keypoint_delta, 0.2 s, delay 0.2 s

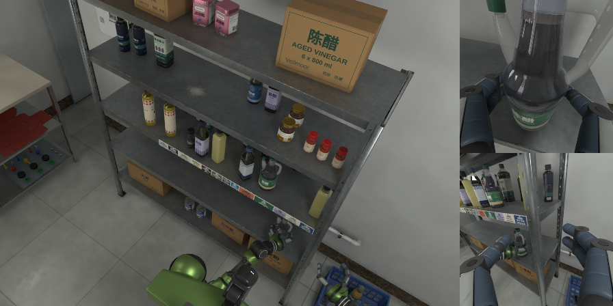R 558 1464 680, 2 9 100, 100 0 -2, 83, tips 0 -51 146, 12 50 147, -12 50 147. L 430 1754 1022, 38 34 86, 91 0 -40, 75, tips 0 45 145, 12 -47 147, -12 -48 147. Base. Camera 2442, 6 74 67, 100 -8 0

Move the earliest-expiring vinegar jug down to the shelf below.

R500500500495500500504500500t500500500i500500500m500500500 L499501500508501496494501503t500504500i500495500m500495500 B500500500
